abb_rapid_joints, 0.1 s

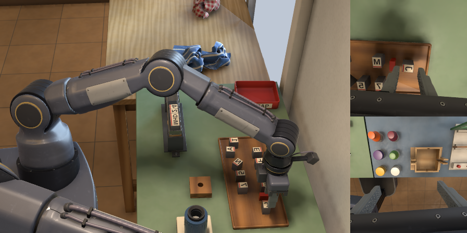R joints 29 1 2 86 -18 83 -27, 347 -460 1127, 0 0 -100, 0 -100 0, 110. L joints -17 74 1 45 -22 68 20, 630 6 849, 0 0 -100, -12 -99 0, 35. Torso joints 521. Base. Camera 271 -749 1912, 10 71 -69, 99 -14 0
T_ROB_R: MoveAbsJ [28.9,1.4,1.7,86.3,-17.9,83.2,-26.5], vmax, fine, tool0;
T_ROB_R: g_MoveTo 110.0;
T_ROB_L: MoveAbsJ [-17.3,74.5,1.3,45.4,-21.7,67.8,20.4], vmax, fine, tool0;
T_ROB_L: g_MoveTo 35.1;
Set_torso [521.3];
Set_base [0.0,0.0,0.0];

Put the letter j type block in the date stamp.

T_ROB_L: MoveAbsJ [-17.0,75.1,1.1,46.4,-21.8,66.1,20.6], vmax, fine, tool0;
